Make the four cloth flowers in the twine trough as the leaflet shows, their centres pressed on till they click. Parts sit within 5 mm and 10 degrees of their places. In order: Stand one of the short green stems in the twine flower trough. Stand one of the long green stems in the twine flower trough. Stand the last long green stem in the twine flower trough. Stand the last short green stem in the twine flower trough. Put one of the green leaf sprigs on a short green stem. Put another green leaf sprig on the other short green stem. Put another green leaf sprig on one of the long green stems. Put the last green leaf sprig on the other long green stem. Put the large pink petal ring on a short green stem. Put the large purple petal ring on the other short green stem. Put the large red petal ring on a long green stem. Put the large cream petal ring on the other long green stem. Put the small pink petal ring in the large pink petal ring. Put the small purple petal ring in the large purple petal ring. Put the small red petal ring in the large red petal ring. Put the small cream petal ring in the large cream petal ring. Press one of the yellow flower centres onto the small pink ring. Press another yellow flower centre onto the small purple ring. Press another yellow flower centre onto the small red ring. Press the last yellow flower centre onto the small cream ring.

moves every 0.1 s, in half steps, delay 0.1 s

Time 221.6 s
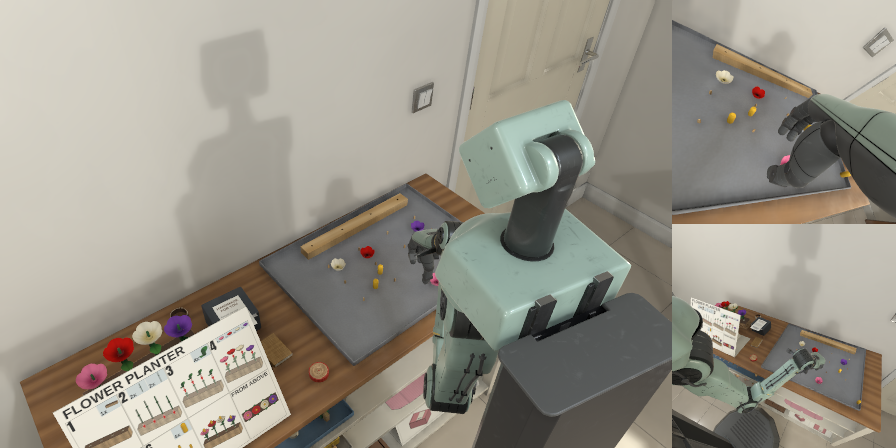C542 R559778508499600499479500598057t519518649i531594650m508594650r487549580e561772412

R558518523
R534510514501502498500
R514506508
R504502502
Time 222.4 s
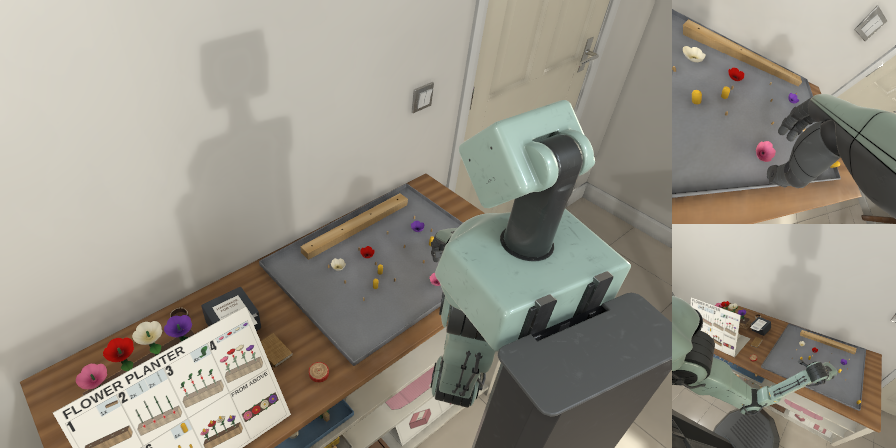C542 R573782514500600500481500598057t519518649i531594650m508594650r487549580e565771416

R488534509499502497500
R486546513
R489550508
R496544503
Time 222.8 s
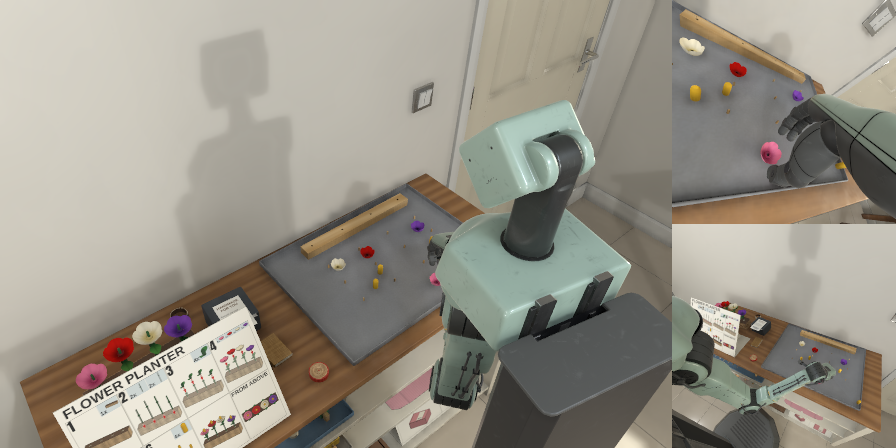C542 R571791516501600499481501598057t519518649i531594650m508594650r487549580e563772413

R500532500
R500522500
R500510500
hold
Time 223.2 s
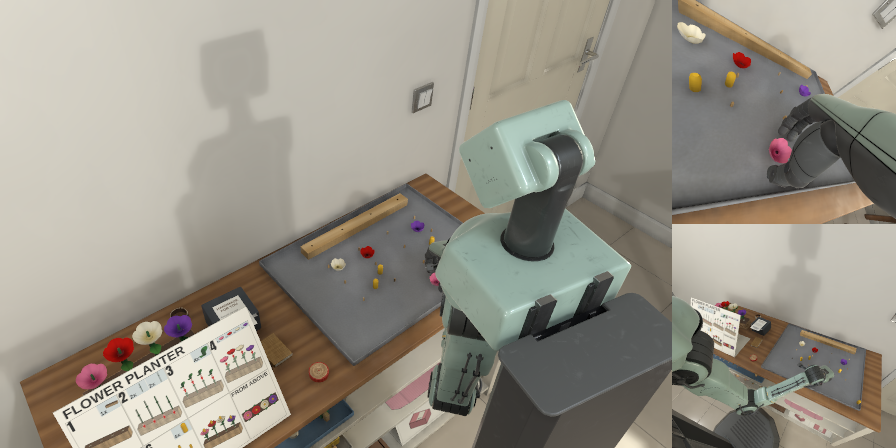C542 R571797516501600499482501598057t519518649i531594650m508594650r487549580e562772411

R500500500
hold
Rt500501500i500498500m500498500
Rt500505500i500495500m500495500
Rt500508500i500495500m500495500
Rt500505500i500495500m500495500
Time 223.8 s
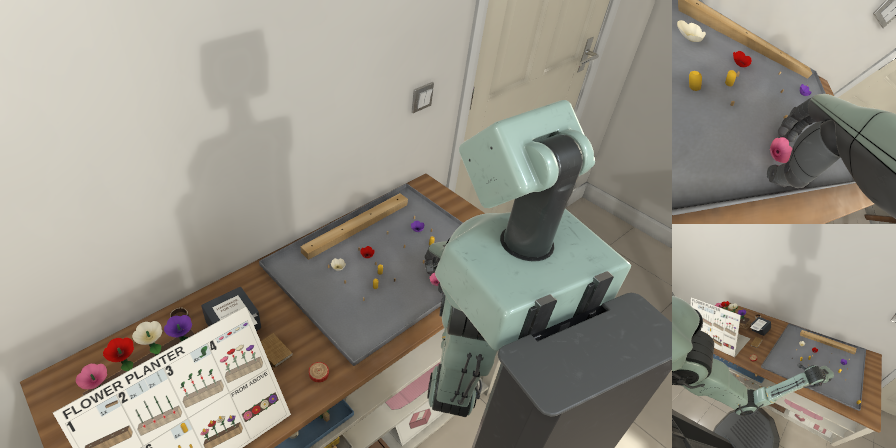C542 R571797516501600500482501598054t520519649i531592650m508592650r487549580e562772410

Rt500504500i500495500m500495500
Rt500503500i500495500m500495500
Rt500504500
Rt500502500r500500499
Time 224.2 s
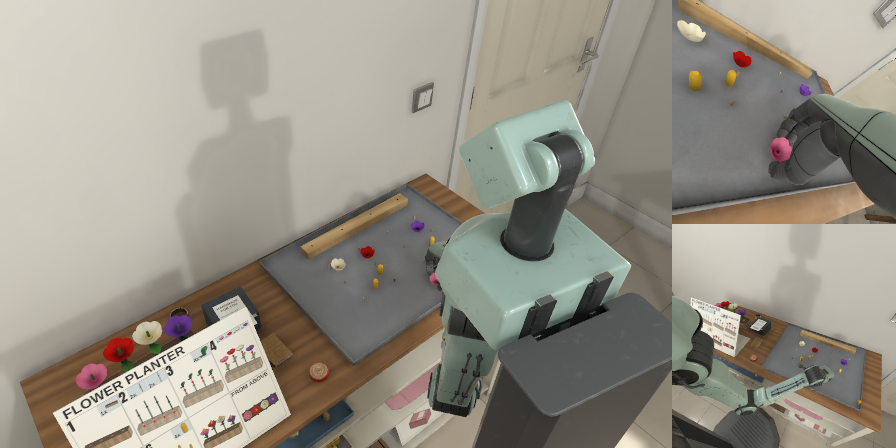C542 R571797516501600500482501598040t520526649i531585650m508585650r487549580e562772410

Rt500503500i500498500r500500497
Rt500503499i500497499m500498499r500500496
hold
Rt500503500m500497500r500501498
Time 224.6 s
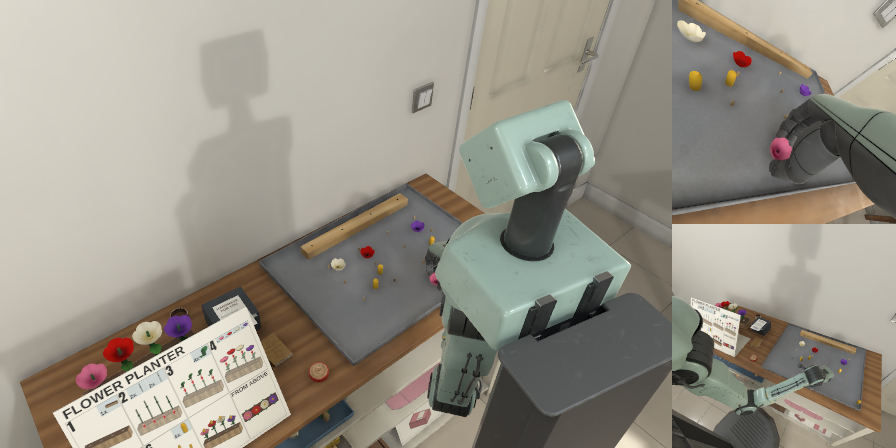C542 R571797516501600500482501598037t520527649i531583650m508584649r487549577e562772410

R500498500i500498500m500498500r500501498
R500490500
R500482500t500503499m500499500
R500468500i500499500
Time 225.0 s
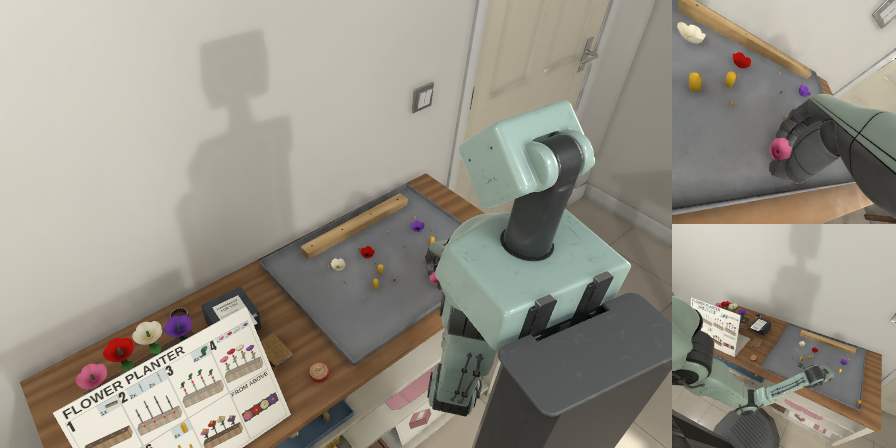C542 R571795516501600500482500598036t520527649i531583650m508583650r487550574e562772411

R498458499t500502499r500499501
R500462500t500501500
R500474500m500500499r500499502
R500488500
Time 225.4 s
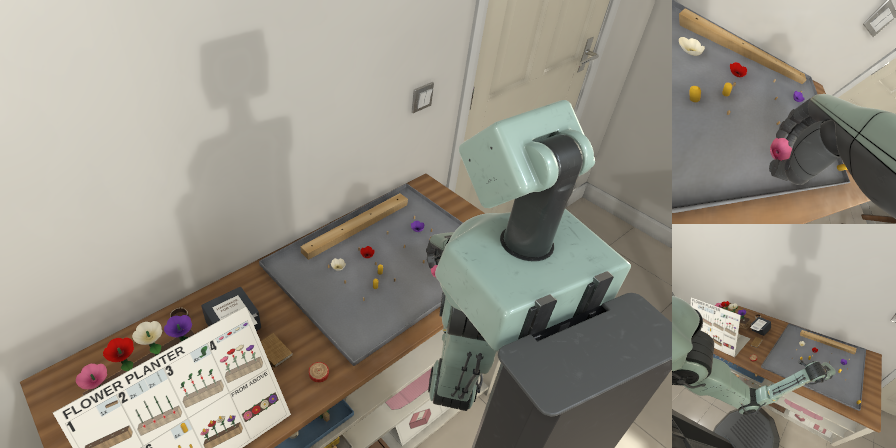C542 R571788516501600500482500598037t519527649i531583650m508583650r487549575e563772414

hold
Rm500499500r500500501
Rt501503500
R498500499
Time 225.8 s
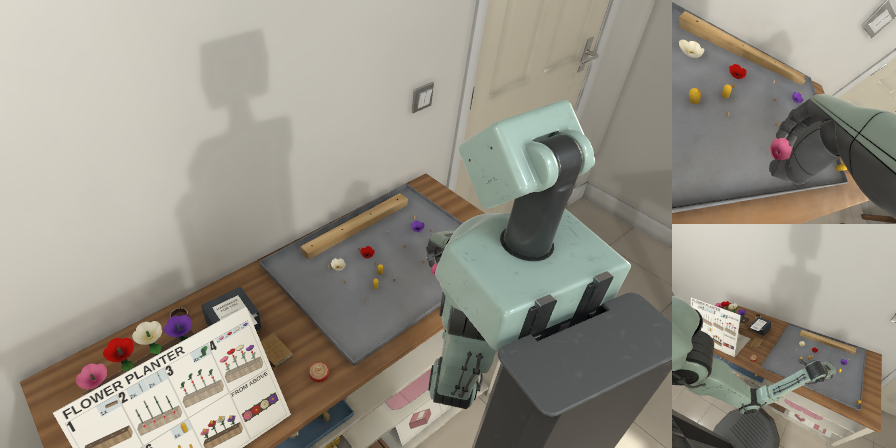C542 R571787516501600500482501598037t519527649i531583650m508583649r487548577e563771415

R488496498r500501499
R473492495500498500500t500502499
R450484491500496500500t500501499
R426478485500494500500t500501500r500500501
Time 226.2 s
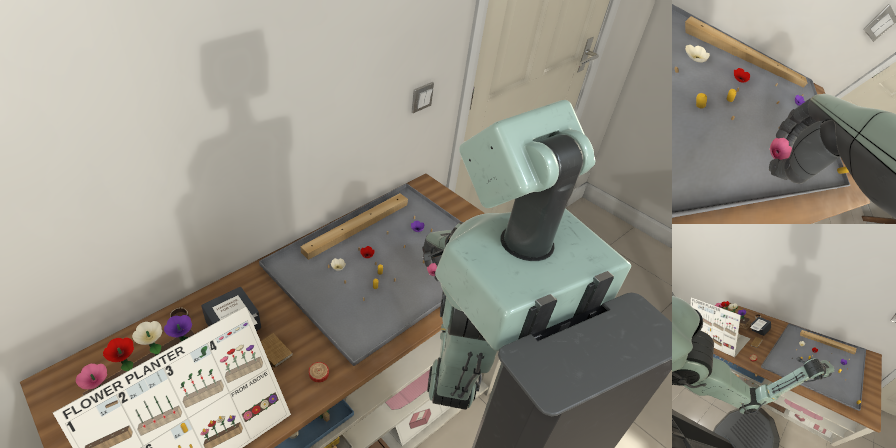C542 R567786515501600500481501598036t520528649i531583650m508583649r487549576e562772414

R402474474500492500500
R388474464500490500500t500503500m500499500
R380474457499488502500r500500499
R380476457499486502500t500502500
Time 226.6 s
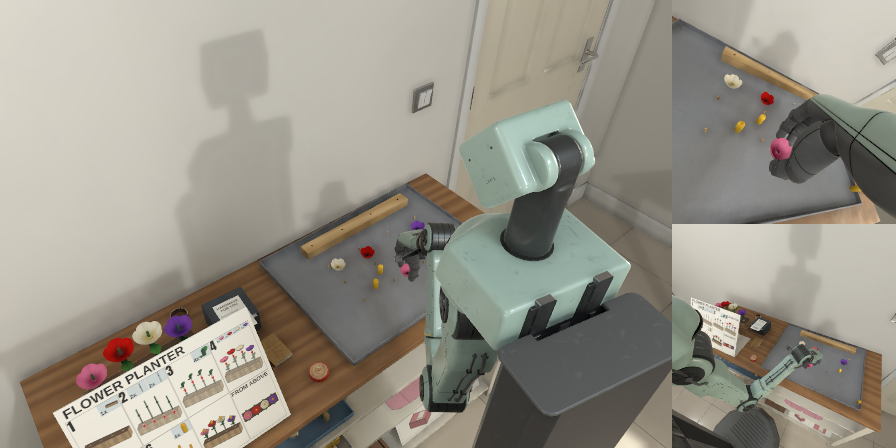C542 R544780509502600500474500597036t520528649i531583650m508582650r487549577e558772411

R380476457499484502500
R381476455499482502500
R381474455499482502500r500499501
R379474454499480502500t500501499
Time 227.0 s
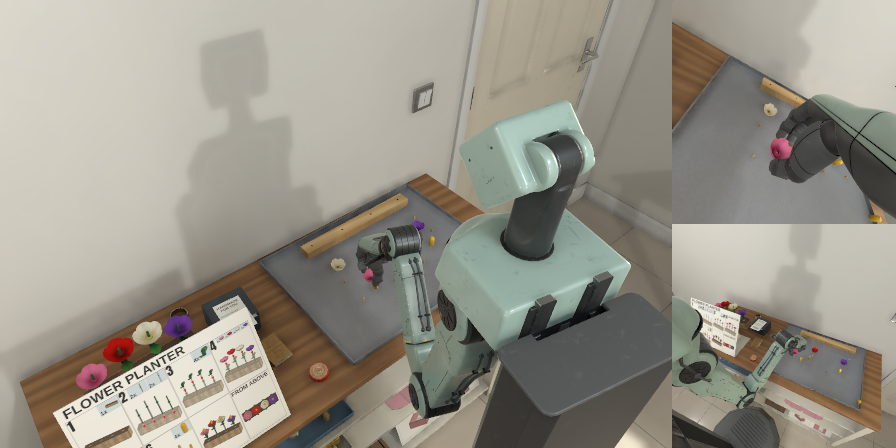C542 R518775499502600500463500593036t520528649i531583650m508582650r487549576e552773410

R379474454498480504500
R380472457498480504500r500500501
R380472457499478502500
R380472457499478502500t500502500
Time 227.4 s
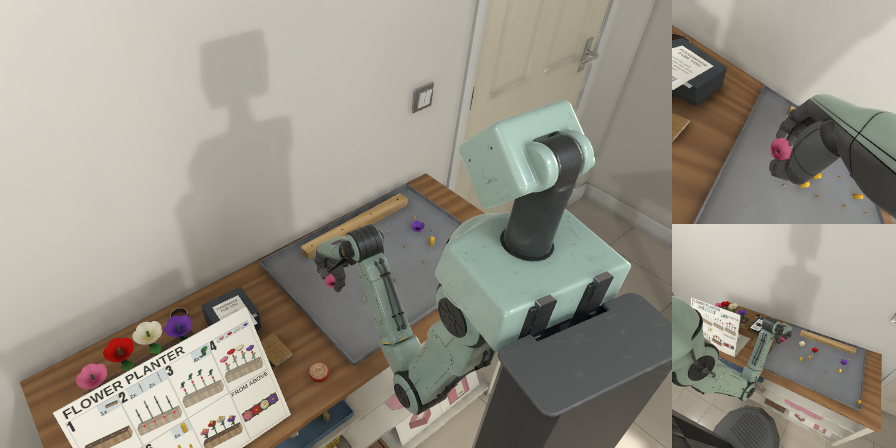C542 R488768488501600500448500585036t520528648i531583650m508582650r487548578e542771414

R381470455499476502500m500499500
R382470454499476502500t500503500i500498500r500500499
R383470452498476504500t500502500
R383470452498476504500i500499500
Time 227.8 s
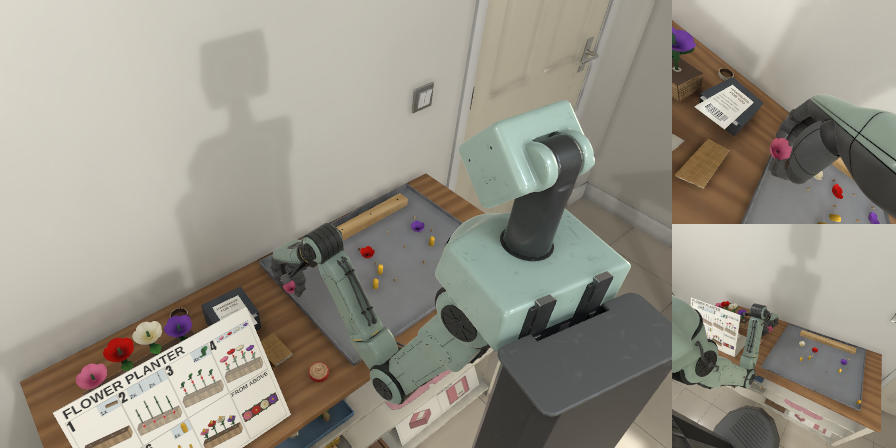C542 R462762478501600500434501575035t520528649i531582650m508582650r487548577e529767418

R382470449499478502500t500501500
R384470446499478502500
R385470444501476503500
R386472442501476503500r500500501
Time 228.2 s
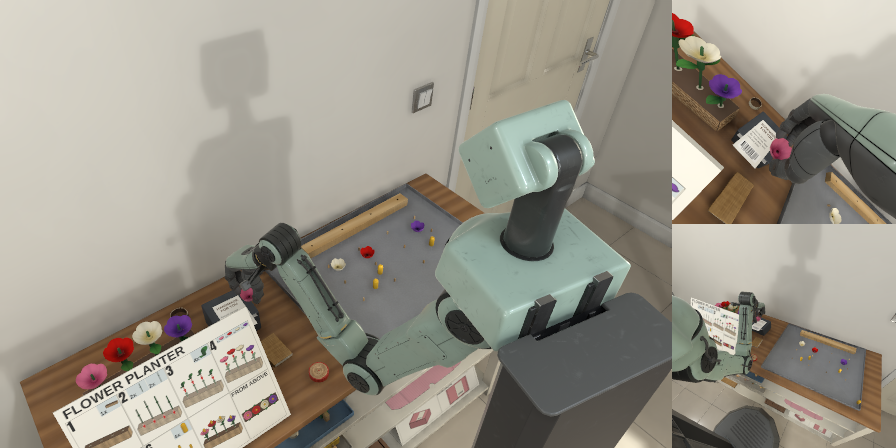C542 R440757467501600500423501564035t520528649i531582650m508582650r487548577e517762419

R388472439499478502500t500501500
R391472436499480502500
R392474434498480504500
R392474430500480504500
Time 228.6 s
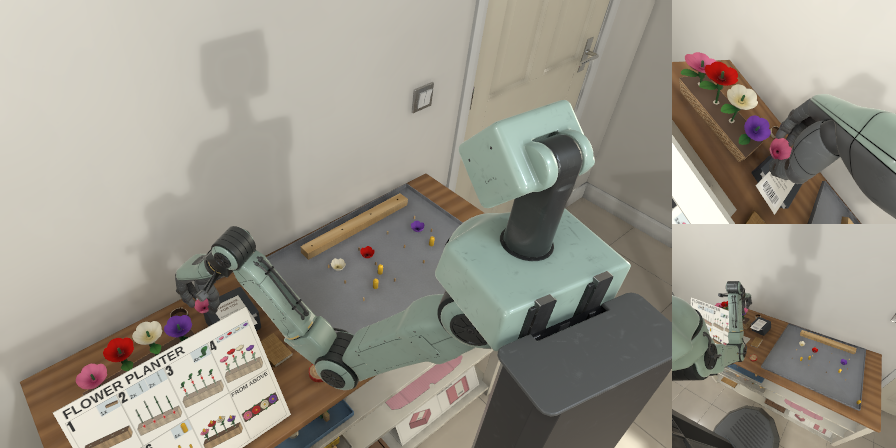C542 R413750451501600500413501549035t520527649i531582650m508582650r487548578e498751416

R394476426501482503500r500500501
R395478425501482503500
R395482425499484502500
R394488426499486502500
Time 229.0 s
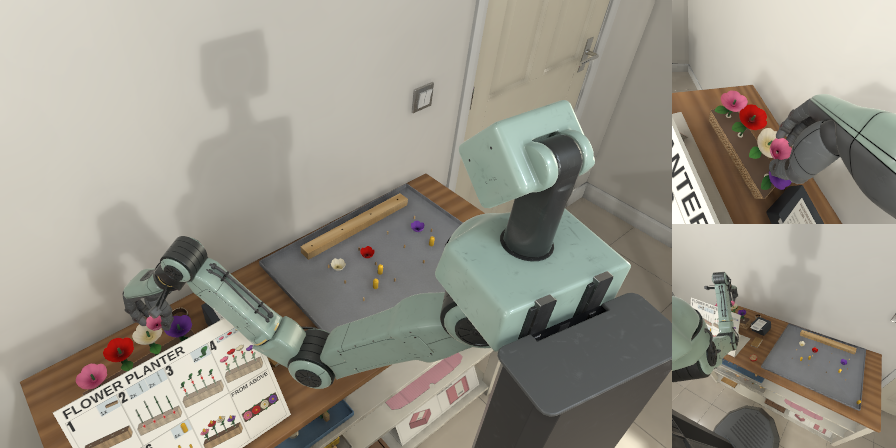C542 R393746437501600500408501539035t520527649i531582650m508582650r487548579e488744412

R393498428500488504500
R395508434500488504500
R407518449501490503500
R423526465500494504500
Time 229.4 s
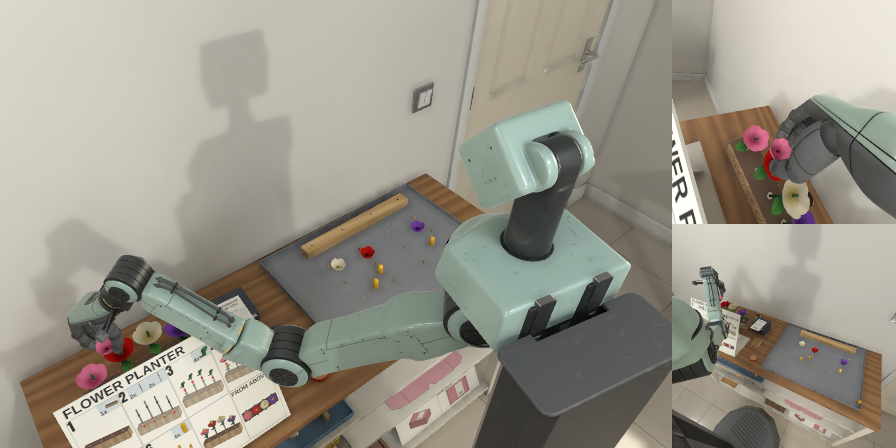C542 R370746421501600500404501530035t520527649i531582650m508582650r487548579e475731405

R448524483
R469518494
R486508501
hold
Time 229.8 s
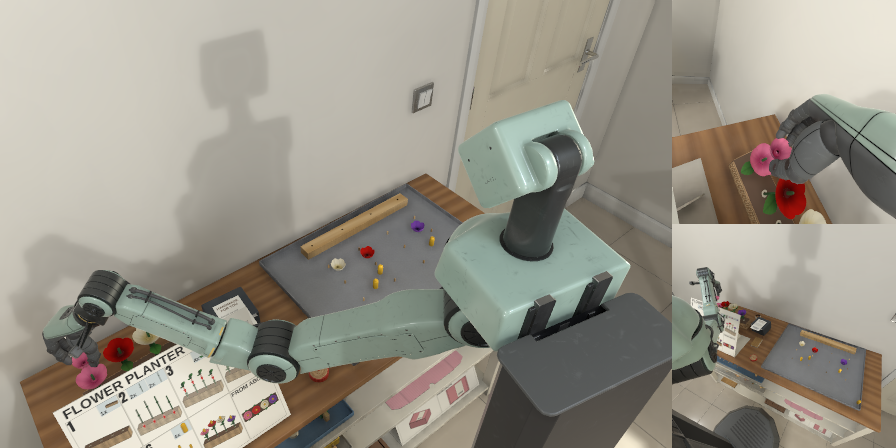C542 R360751417500600500404500528035t520527649i531582650m508582650r487548579e470724402

hold
R501500503500498500500
hold
hold
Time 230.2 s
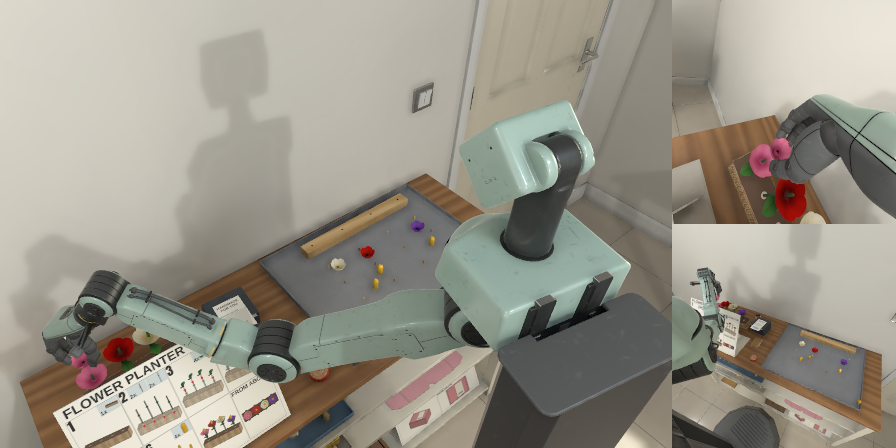C542 R359751417500600500404500527035t520527649i531582650m508582650r487548579e470724403

R501508498
R503518499
R503530499500502500500
R503534499
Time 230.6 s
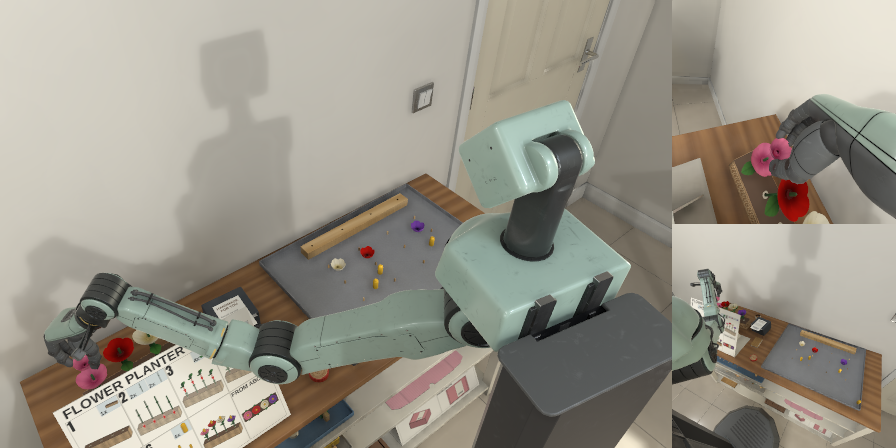C542 R360754417500600500404500527035t520527649i531582650m508582650r487548579e470724402

R504530497
R503522499
R502516501
R499512502
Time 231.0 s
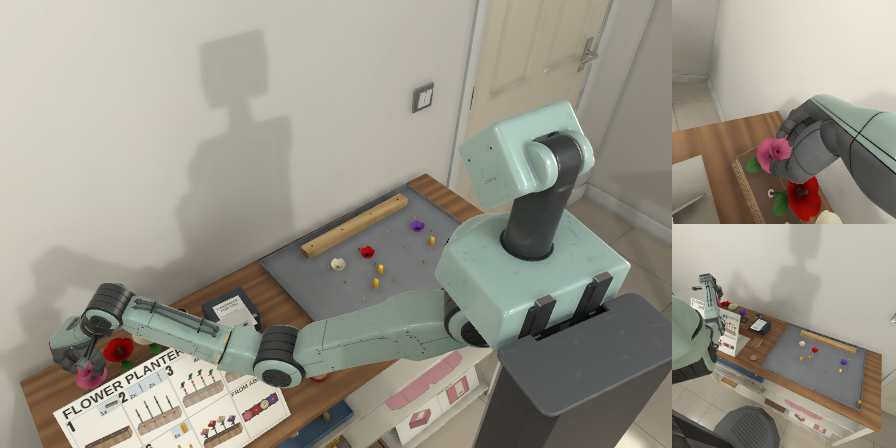C542 R360760417500600500404500528035t520527649i531582650m508582650r487548579e472728402

R498508504
R498508504
R498508504
R499508502
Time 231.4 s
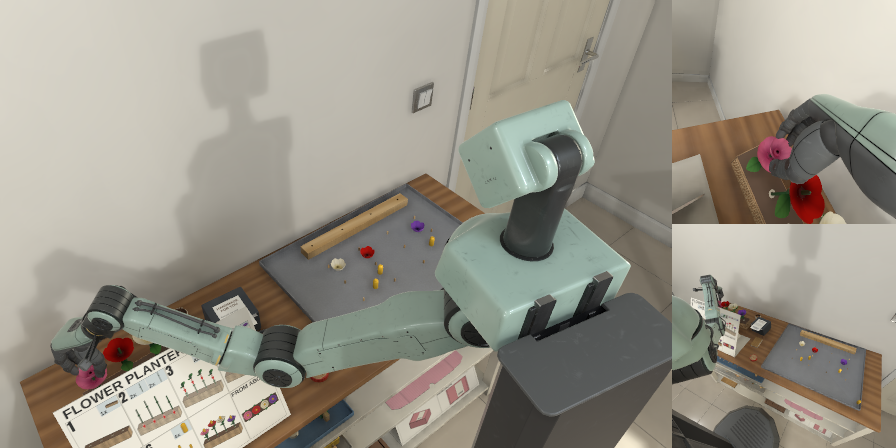C542 R360762417500600500404500528035t520527649i531582650m508582650r487548579e472728402

hold
hold
R500500500
hold
hold
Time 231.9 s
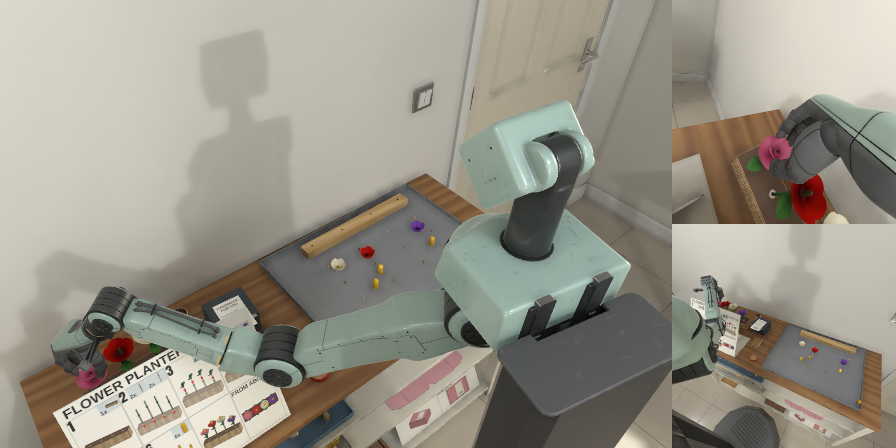C542 R359763418500600500404500528035t520527649i531582650m508582650r487548579e472728402

hold
R500502500
R501504498
R501506498
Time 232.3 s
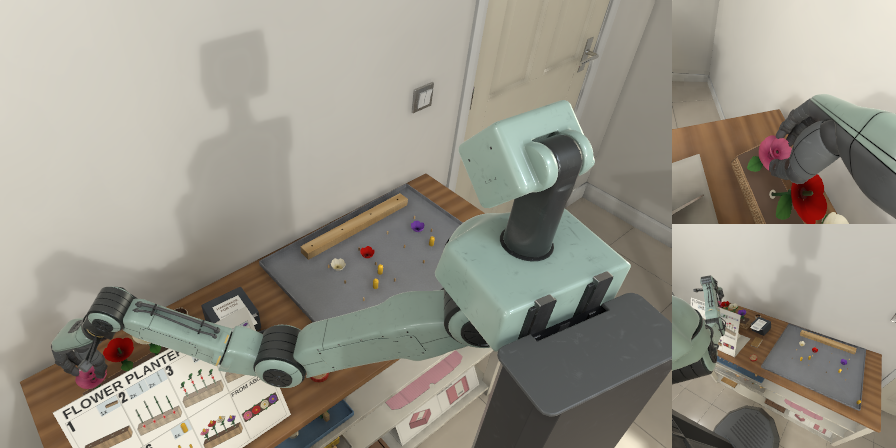C542 R359763418500600500404500528035t520527649i531582650m508582650r487548579e472728402

R501506498
hold
hold
hold
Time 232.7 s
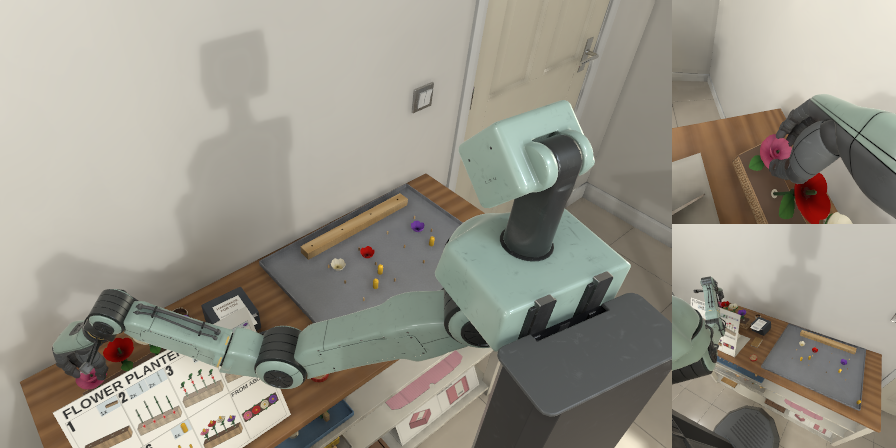C542 R360764417500600500404500528035t520527649i531582650m508582650r487548579e473728402

Rt500501500
hold
Rt500499500i500501500m500501500
hold
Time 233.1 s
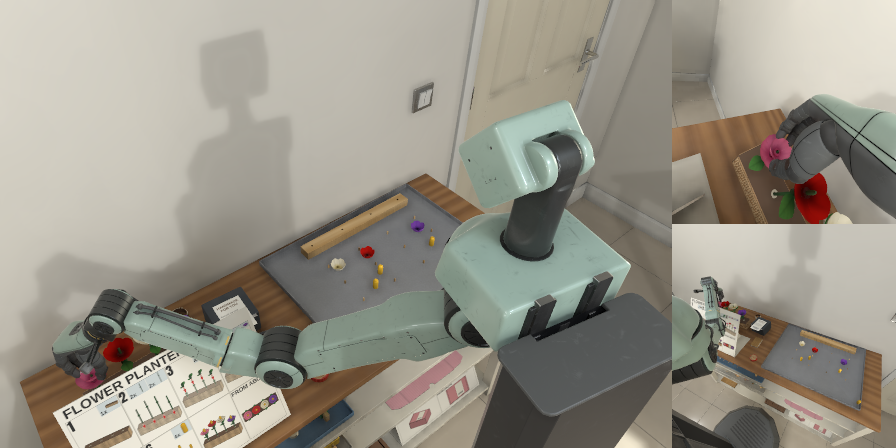C542 R360764417500600500404500528036t520527649i531582650m508582650r487548579e473728402

Rt500499500i500501500m500501500
Rt500499500i500502500m500502500
Rt500497500i500503500m500503500
R500500500t500494500i500507500m500507500
Rt500494500i500508500m500508500r500500501
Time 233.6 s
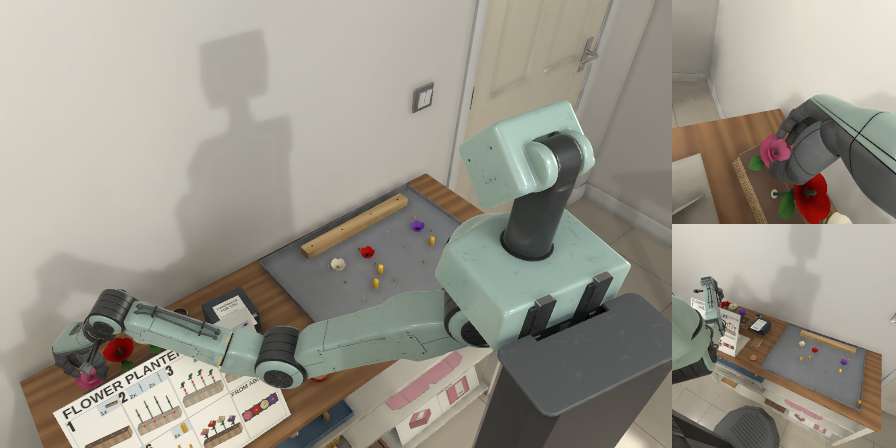C542 R360764417500600500404500528044t520523649i531587650m508587650r487548579e473728402

hold
Rt500499500
hold
hold
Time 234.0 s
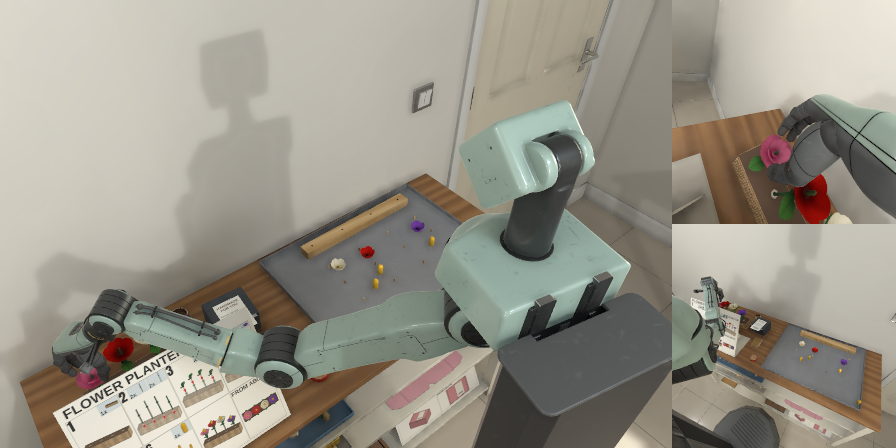C542 R359764417500600500404500528053t519520649i531593650m508592650r487548579e473728402

hold
hold
R500488500
R500472500t500498500i499502500m500502500
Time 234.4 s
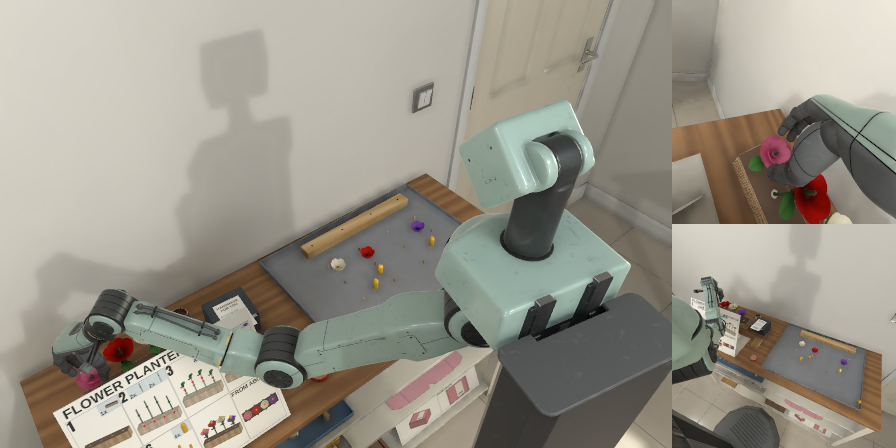C542 R359764417500600500404500528053t519520649i531593650m508592650r487548579e472728402

R504446502500502500500
R509426505500504500500
R527410517500508500500
R551406532499512497500
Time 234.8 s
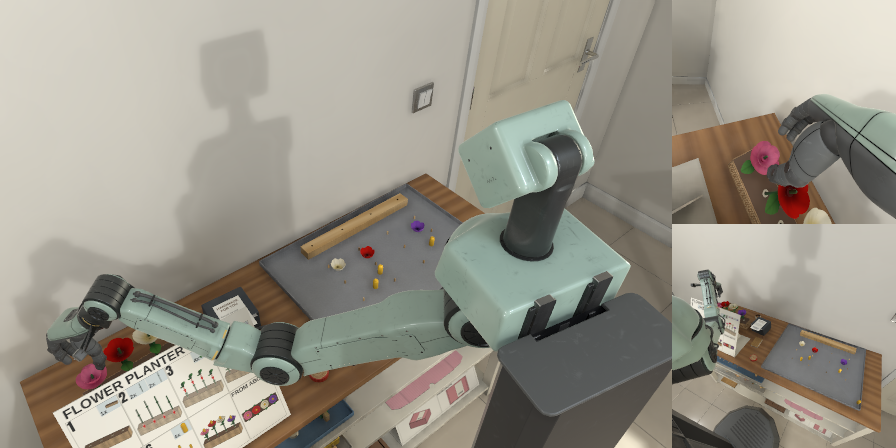C542 R361751418499600500405499530057t519518649i530594650m508594650r487548580e471726402

R576432548499514497500
R593464560501516498500
R602496567499518497500
R605514571499520497500
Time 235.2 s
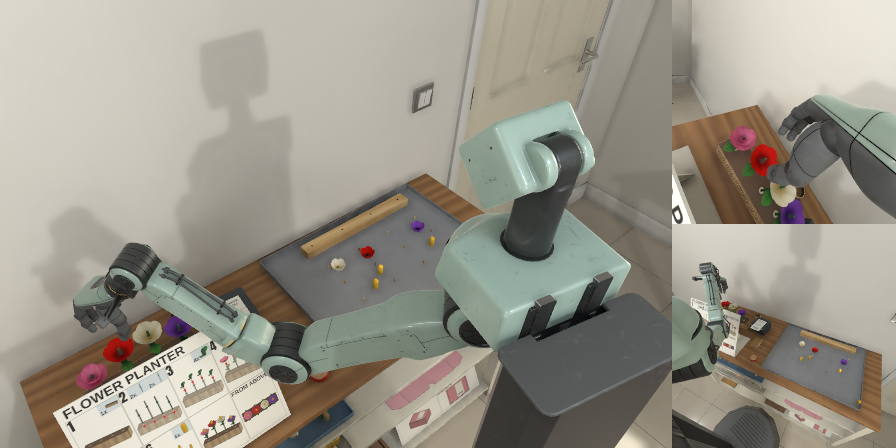C542 R378738429498600500409498541057t519518649i530594650m508594650r487548580e475731406

R607528572499522497500
R605534571500524496500
R605536571500526496500
R604538573499526497500
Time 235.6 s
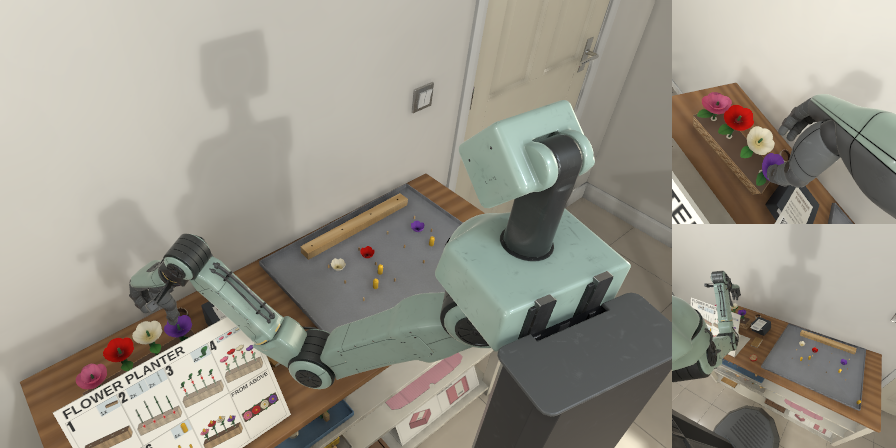C542 R404745446499600500418499558057t519518649i530594650m508594650r487548580e491747413

R603538574499528497500
R603536574500530496500
R600532575500530496500
R602532576499530497500
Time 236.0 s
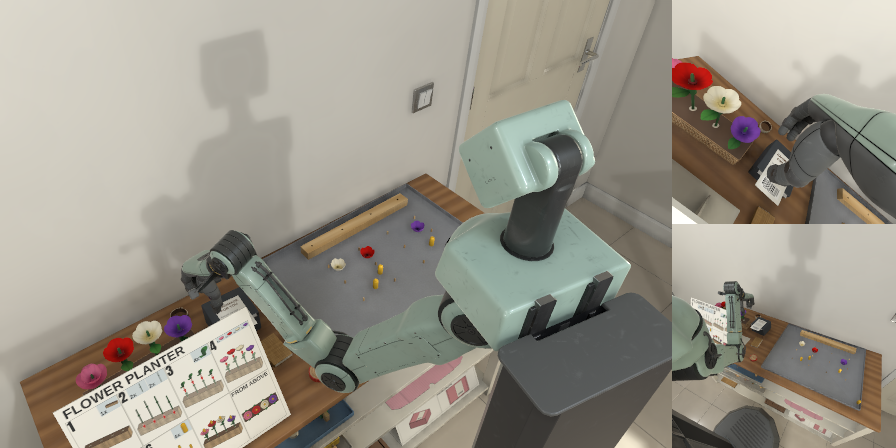C542 R423752460499600500431499572057t519518649i530594650m508594650r487548580e501754415

R601530578501530498500
R600528580501532498500
R600526580499534497500
R600526580499532497500
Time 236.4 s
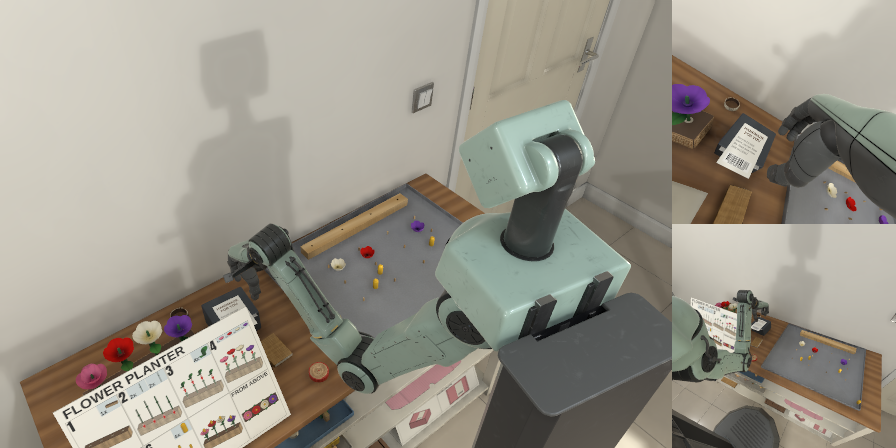C542 R445757477499600499449500586057t519518649i530594650m508594650r487548580e514760419

R600524580501532498500
R600524580502532496500
R599522581502532496500
R597522580501532498500
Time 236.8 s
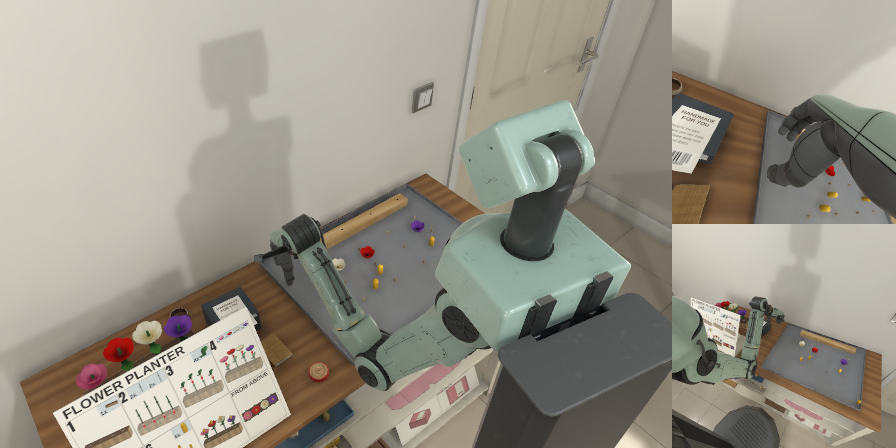C542 R467762494499600499471500596057t519518649i530594650m508594650r487548580e524763422

R598524579501532498500
R600522580501532498500
R601522578501532498500
R601522578501530498500
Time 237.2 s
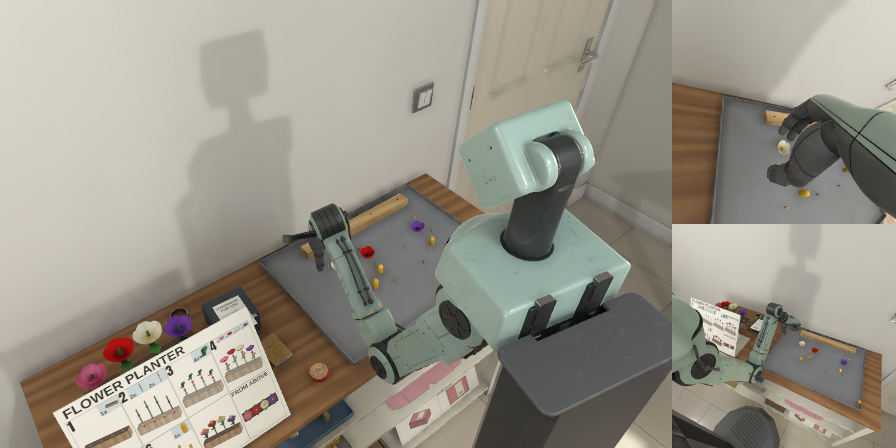C542 R488767512499600499495501600057t519518649i530594650m508594650r487548580e531764427

R601524578503528499500
R601524578503528499500
R600526575501528498500
R600524575501526498500
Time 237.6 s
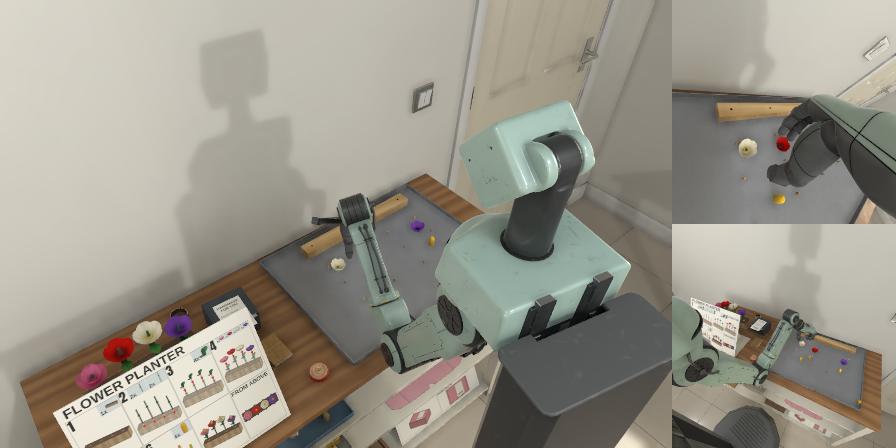C542 R513773531499600499519501598057t519518649i530594650m508594650r487548580e539763434

R602524576503524499500
R602522576503522499500
R601522578501522498500
R598520579504520497500
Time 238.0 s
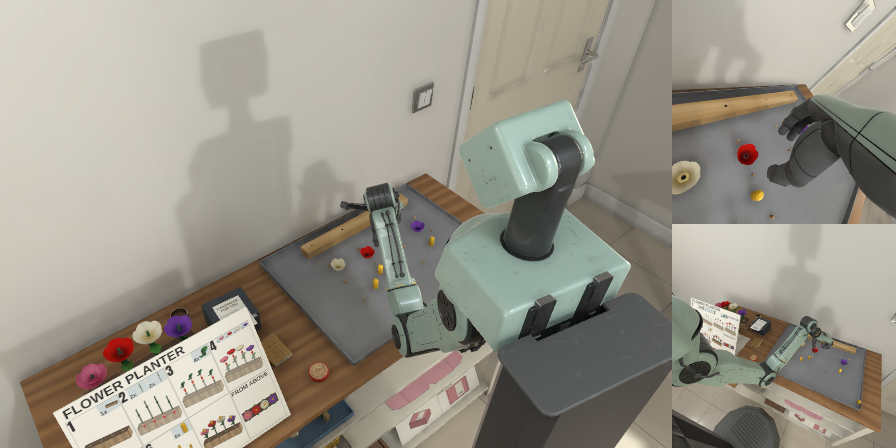C542 R533778545499600499534502594057t519518649i530594650m508594650r487548580e544760440

R598518579504518497500
R596514580503516499500
R584508571503512499500
R569506561503508499500
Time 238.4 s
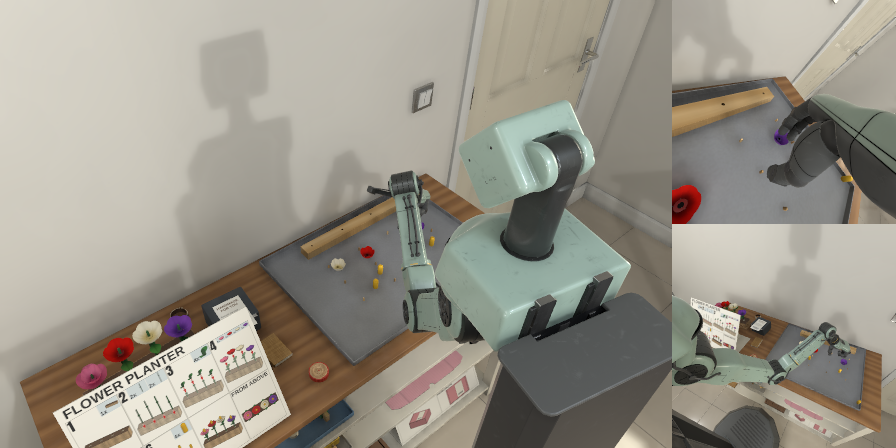C542 R554781562499600499546501589057t519518649i530594650m508594650r487548580e551754452

R548504542
R529502527503502499500
R511500513
R503498504501502498500
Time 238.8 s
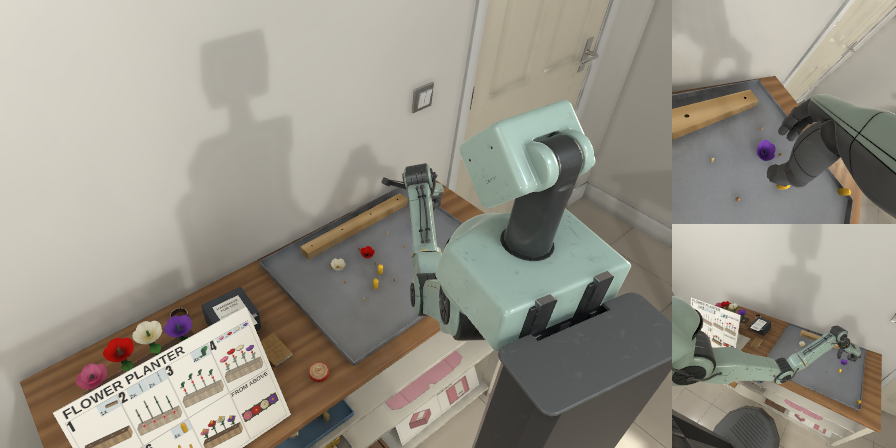C542 R563782570499600499548501588057t519518649i530594650m508594650r487548580e555748459

hold
hold
R498510504
R498520508
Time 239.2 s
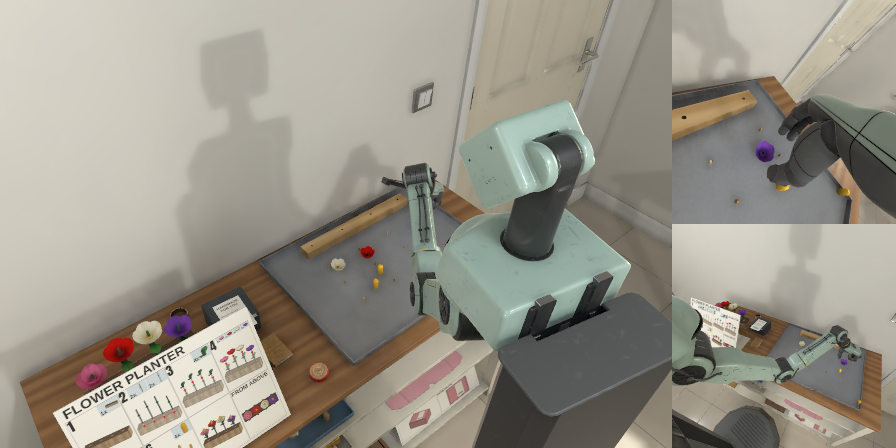C542 R563782571500600500549500587057t519518649i530594650m508594650r487548580e555748459

R497536514
R498546517
R498550512
R500544504503498499500
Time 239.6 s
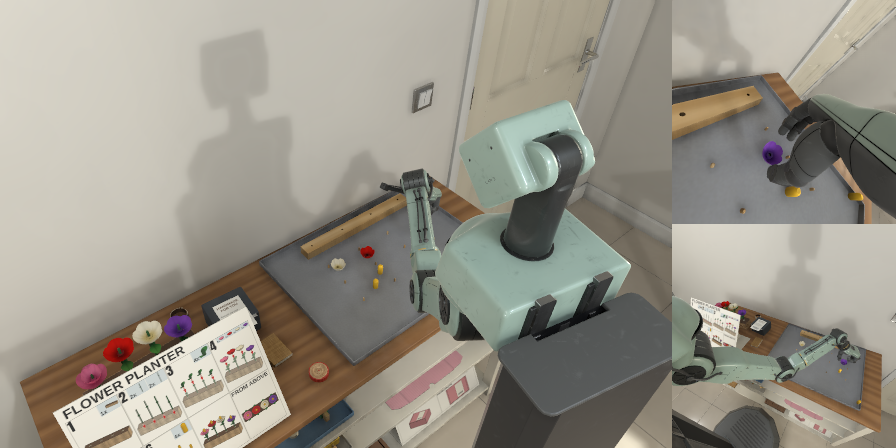C542 R562791574500600499549501587057t519518649i530594650m508594650r487548580e555747460

R500534500
R501524498
R500510500
hold
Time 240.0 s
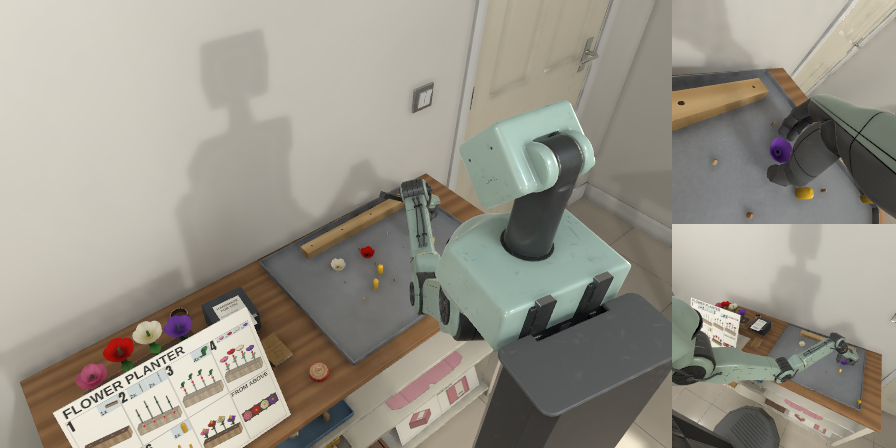C542 R562797574500600500548500588057t519518649i530594650m508594650r487548580e555748459

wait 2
Rt500505500i500496500m500496500
Rt500506500i500493500m500493500
Ri500495500m500495500
Rt500505500i500494500m500495500
